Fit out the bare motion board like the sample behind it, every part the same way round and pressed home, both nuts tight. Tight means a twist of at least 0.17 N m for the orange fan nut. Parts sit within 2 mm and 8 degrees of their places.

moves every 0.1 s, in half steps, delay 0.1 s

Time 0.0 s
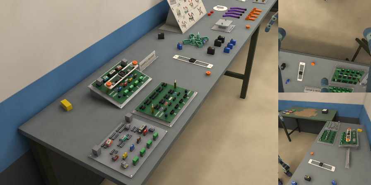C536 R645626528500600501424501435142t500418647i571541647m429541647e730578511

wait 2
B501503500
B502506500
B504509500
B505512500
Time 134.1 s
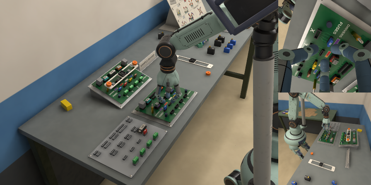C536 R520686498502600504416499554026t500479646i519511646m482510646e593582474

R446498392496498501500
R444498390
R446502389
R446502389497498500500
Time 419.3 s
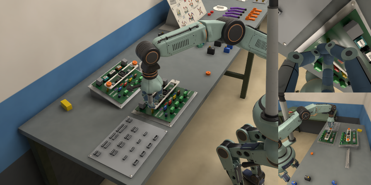C536 R506688494506600506532493594008t500492646i510488640m512501635e582621525

R490504519507608505500
R491504520505568503500i471502483
R494502524504526502500t500521485m509488490
hold
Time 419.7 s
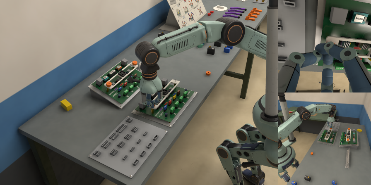C536 R505688493506600505581493558006t500496644i509485639m512500635e582622524

R493502526
Rt500519486i473502483m508489490
Rt500511491i479506489m499494497
Rt500492500i496515500m481505507
Rt500481502i511524506m468513512
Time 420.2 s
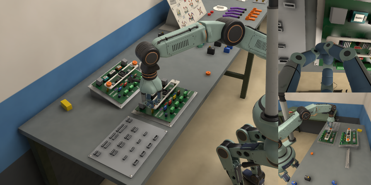C536 R505688493505600505582493557006t500496644i510485640m512500635e582622524

Rt500475504i514525506m467513512
Rt500479502i514526508m468515512
Rt500493500i513521506m472516509
Rt500501499i504509501m473518509
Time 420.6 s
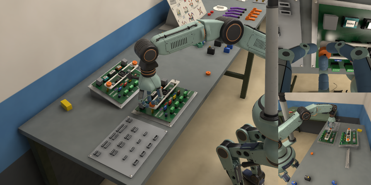C536 R504687497505600505582493556022t500473647i520506645m491502639e582621526

Ri499502500m473518509
Rm473518508
Rm484511505
Rm507497499
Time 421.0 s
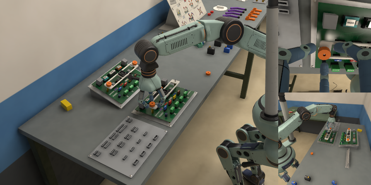C536 R505688496506600506582492556045t500474646i524514647m467519648e582622525

Rm514492498
hold
Rm507496499
hold
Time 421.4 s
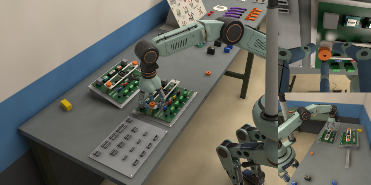C536 R505688496506600506582492557039t500474646i523513647m474515647e582622525

hold
hold
Rm500499500
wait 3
R500500500500498500500t500499500
hold
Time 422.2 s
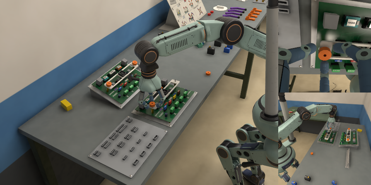C536 R505688496505600506582492557036t500474646i523513647m477513647e582622525

R500500500500494500500
R500500500499484498500
R500500500497448497500
R500500500495408497500
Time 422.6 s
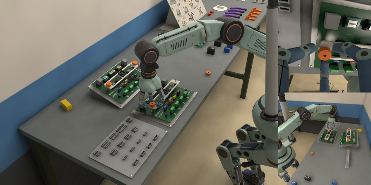C536 R505688496506600506578492562037t500473646i523513647m477513647e582622525

R500500500493388495500
R500500500494386492500
R500500500494386492500
R500500500493386495500
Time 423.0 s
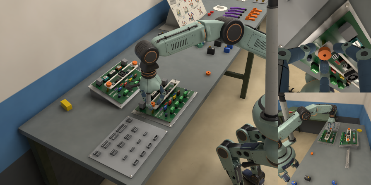C536 R505688496506600506513493599037t500473646i523513647m477513647e582622525

R501500502493386495500
R500500500494386492500
R500500500494384492500
R500500500492384494500
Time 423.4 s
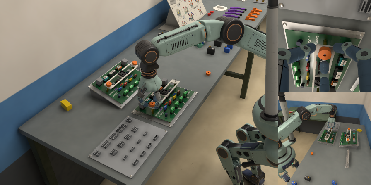C536 R505688496506600506433499574037t500473646i523513647m477513647e582622525

R500498500493384495500
R500500500493386495500
R500500500495386494500
R500500500495386494500
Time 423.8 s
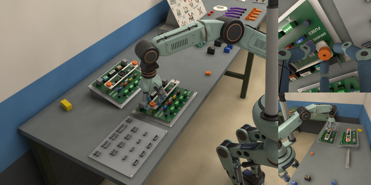C536 R505688496505600506400505496037t500473646i523513647m477513647e582621525

R500500500494386492500
R500500500494384492500
R500500500492384494500
R500500500493386495500
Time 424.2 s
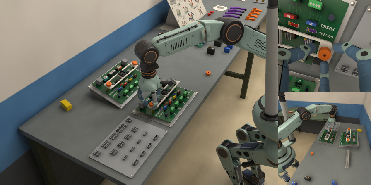C536 R505688496506600506439508421037t500473646i523513647m477513647e582622525

R500500500493386495500
R500500500495386494500
R500500500495386494500
R500500500493386495500
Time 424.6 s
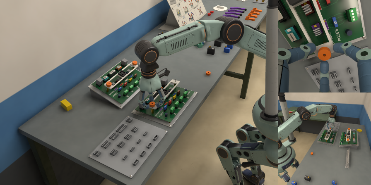C536 R505688496505600506521505402037t500473646i523513647m477513647e582621525

R500500500492386494500
R500500500494384492500
R500500500495384494500
R500500500493394495500
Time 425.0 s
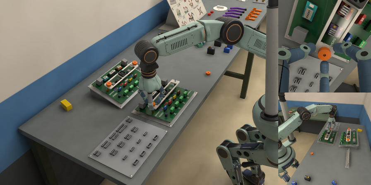C536 R505688496506600506588498453037t500473646i523513647m477513647e582622525

R500500500496434498500
hold
R500500500500496500500
R500500500
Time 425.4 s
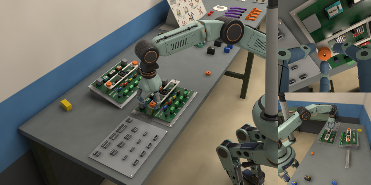C536 R505688496505600506600495502037t500473646i523513647m477513647e582621525

hold
Rt500504500i496497500m505498500
R500500500500502500500
Rt500504500i496497500m505497500
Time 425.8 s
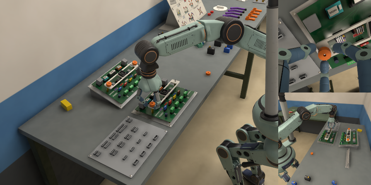C536 R505688496505600506600495502033t500475646i521512647m479512647e582621525

R500500500500502500500t500504501i495498500m505497500
R500500500500504500500t500504501i495498500m505497500
R500500500500510500500t500505500i495498500m505497500
R500500500501522502500t500506500i498499500m501500500
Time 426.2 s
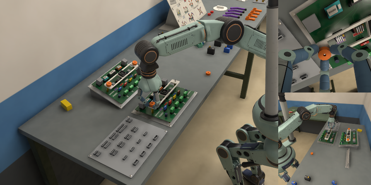C536 R505688496505600506600495499022t500480647i517510647m484509647e582621525

R500500500503558503500t500502499i498499499m503498499
R500500500507594505500t500511495i485492492m515490491
R500502500507610505500t500520488i473487482m526483481
R500500500505612506500t500523487i470486479m528480478
